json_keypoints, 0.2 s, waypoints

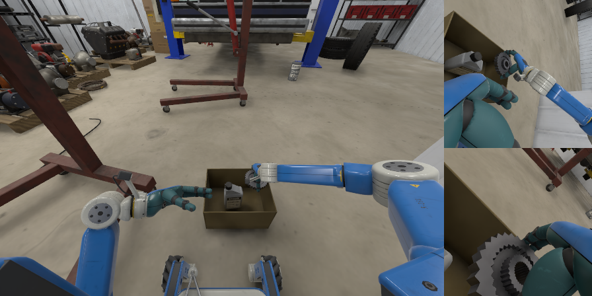R 600 -178 226, 2 -5 -100, 100 1 2, 96, tips 16 -15 121, 22 113 119, 4 112 123. L 341 57 499, -23 -97 12, -72 25 64, 96, tips 15 12 123, 21 -106 124, 4 -106 125. Base. Head 0 42. Camera 137 -1 870, 74 0 -67, 0 -100 0
{"right": {"points": [597.6, -172.1, 346.1, 542.0, -179.1, 225.2, 657.9, -177.8, 227.4], "thumb": [15.6, -14.5, 121.5], "index": [21.5, 113.4, 119.1], "middle": [4.4, 112.2, 123.0]}, "left": {"points": [367.7, 173.2, 484.2, 298.6, 71.7, 536.0, 382.4, 42.7, 461.3], "thumb": [15.1, 12.0, 123.1], "index": [21.2, -105.6, 124.2], "middle": [4.1, -106.2, 125.3]}, "base": [0.0, 0.0, 0.000], "head": [0.000, 0.733]}

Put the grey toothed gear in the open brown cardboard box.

{"right": {"points": [597.0, -173.9, 323.3, 541.4, -180.8, 202.4, 657.3, -179.4, 204.6], "thumb": [13.8, 22.4, 124.5], "index": [19.6, 88.4, 125.1], "middle": [5.5, 92.4, 124.8]}, "left": {"points": [367.2, 173.1, 484.7, 297.9, 71.6, 536.4, 382.0, 42.6, 461.9]}, "base": [0.2, 0.1, 0.000]}
